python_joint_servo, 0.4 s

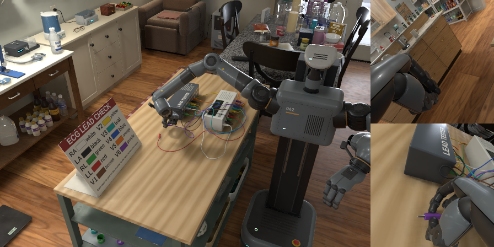R joints 58 126 -114 79 -75 77 -22, 101 -713 26, 0 -21 -98, -96 29 -7, 0, tips 16 35 107, 25 55 109, 6 45 63, -14 43 56. L joints 76 79 -55 117 82 -55 30, 613 139 293, 17 -10 -98, -83 52 -20, 0, tips 15 -42 121, 24 -52 125, 6 -51 125, -13 -51 121. Torso joints 569. Base. Camera 1496 10 1129, -75 -33 -57, -40 92 0
right.servo_j([1.017, 2.193, -1.996, 1.387, -1.310, 1.348, -0.381])
right.gripper.move(0.000)
right.move_thumb(0.016, 0.035, 0.107)
right.move_index(0.025, 0.055, 0.109)
right.move_middle(0.006, 0.045, 0.063)
right.move_ring(-0.014, 0.043, 0.056)
left.servo_j([1.334, 1.380, -0.966, 2.035, 1.438, -0.967, 0.527])
left.gripper.move(0.000)
left.move_thumb(0.015, -0.042, 0.121)
left.move_index(0.024, -0.052, 0.125)
left.move_middle(0.006, -0.051, 0.125)
left.move_ring(-0.013, -0.051, 0.121)
torso.move(0.569)
base.move(0.000, 0.000, 0.000)

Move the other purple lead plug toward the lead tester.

right.servo_j([0.967, 1.987, -2.099, 1.027, -1.107, 1.314, -0.594])
right.move_thumb(0.020, 0.051, 0.099)
right.move_index(0.024, 0.039, 0.098)
right.move_ring(-0.013, 0.043, 0.056)
left.move_thumb(0.016, -0.043, 0.121)
left.move_index(0.024, -0.050, 0.125)
left.move_middle(0.006, -0.050, 0.124)
